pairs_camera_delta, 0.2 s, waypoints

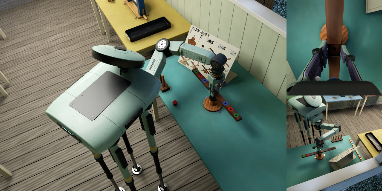R 445 -28 1507, 13 65 75, 91 -39 17, 32. Base. Camera 1317, -14 -64 -75

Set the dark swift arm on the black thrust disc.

position x=+1 y=+4 z=+3 rotation rx=+0.3 ry=+0.4 rz=+0.4 grip=-13 | base forward=+0 left=+0 turn_left=+0.0
